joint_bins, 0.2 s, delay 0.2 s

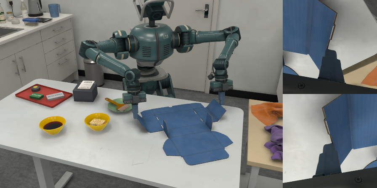R joints 108 43 -118 91 -88 65 -132, 553 -245 65, 24 -2 -97, 1 100 -2, 0. L joints 109 41 -120 91 -87 63 -132, 556 233 66, 25 1 -97, 1 100 1, 0. Torso joints 323. Base. Camera 1720 -515 811, -86 22 -46, 26 97 -2

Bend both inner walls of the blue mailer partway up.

127 121 130 127 128 129 134 0 127 121 130 127 128 129 135 0 128 128 128 128
